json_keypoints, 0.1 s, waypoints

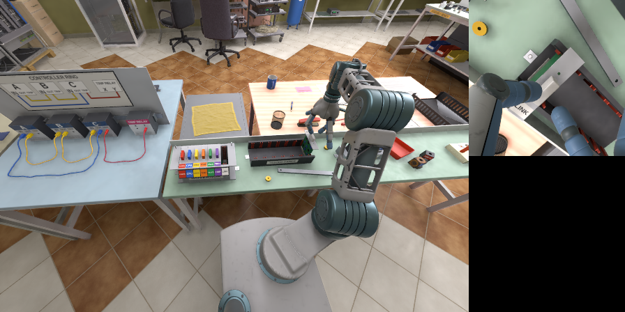R 528 -287 181, -11 1 -99, 3 100 0, 22, tips 0 -21 157, 124 0 138, 0 21 157, -124 0 138. Base. Camera 13 155 738, 59 -6 -81, -10 -99 0
{"arm": {"points": [540.3, -288.1, 300.6, 526.9, -308.4, 181.2, 528.3, -266.2, 181.3], "thumb": [0.0, -20.6, 157.5], "index": [123.7, 0.0, 138.5], "middle": [0.0, 20.6, 157.4], "ring": [-123.9, 0.0, 138.3]}, "base": [0.0, 0.0, 0.000]}

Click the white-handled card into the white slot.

{"arm": {"points": [540.4, -285.3, 299.7, 527.5, -306.5, 180.4, 529.2, -264.6, 180.2], "index": [124.1, 0.0, 138.8], "middle": [0.0, 20.7, 157.4], "ring": [-123.8, 0.0, 137.7]}, "base": [0.1, 0.0, -0.001]}
